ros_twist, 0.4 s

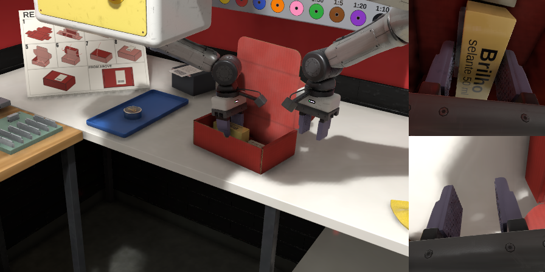R 383 -271 135, 0 1 -100, 16 99 1, 40. L 428 -11 48, -2 -14 -99, -99 16 0, 48. Camera -758 -671 701, 76 48 -45, 54 -84 3

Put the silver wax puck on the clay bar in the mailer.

right_twist: {linear: {x: 0.000, y: 0.000, z: 0.000}, angular: {x: 0.00, y: 0.00, z: 0.00}}
right_gripper: {position: 0.040}
left_twist: {linear: {x: -0.001, y: 0.018, z: 0.153}, angular: {x: 0.00, y: 0.00, z: 0.00}}
left_gripper: {position: 0.071}
